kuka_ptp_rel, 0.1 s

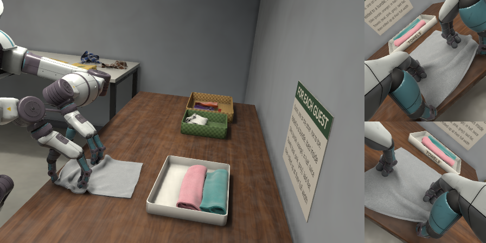R joints 137 70 -110 122 60 -57 55, 694 -303 824, -4 0 -100, 99 11 -4, 64, tips 21 18 153, 30 99 154, 5 105 154. L joints 111 21 -81 115 42 -91 78, 674 -132 823, 0 0 -100, -98 19 0, 80, tips 21 -8 153, 30 -108 154, 6 -108 155. Torso joints 291. Base. Camera 1151 -1237 1402, -10 94 -33, 99 14 9

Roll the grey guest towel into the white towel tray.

R: PTP_REL {A1 0.29, A2 0.07, A3 0.27, A4 0.03, A5 0.50, A6 -0.33, A7 -0.31}
R: GRIP(60.7)
R: SET_thumb({thumb_x 0.4, thumb_y 2.2, thumb_z -0.2})
R: SET_index({index_x 0.0, index_y -2.7, index_z -0.5})
L: PTP_REL {A1 0.26, A2 -0.04, A3 0.31, A4 0.09, A5 0.37, A6 -0.30, A7 -0.08}
L: GRIP(73.8)
L: SET_thumb({thumb_x 0.0, thumb_y -2.9, thumb_z 0.0})
L: SET_index({index_x 0.0, index_y 3.3, index_z 0.0})
L: SET_middle({middle_x 0.4, middle_y 2.0, middle_z 0.0})
